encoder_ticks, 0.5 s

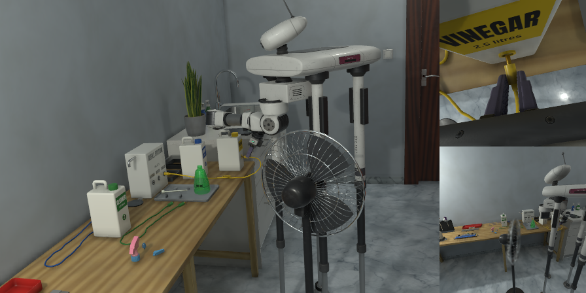R joints 67 91 104 110 -65 -94 -130, 71 -474 84, 30 -35 -89, -76 -65 0, 14. Torso joints 669. Base. Camera 1477 1562 786, -50 -83 -25, -84 53 -9
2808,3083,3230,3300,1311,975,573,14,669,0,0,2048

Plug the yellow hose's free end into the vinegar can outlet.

2802,3083,3229,3297,1313,978,581,0,669,0,0,2048
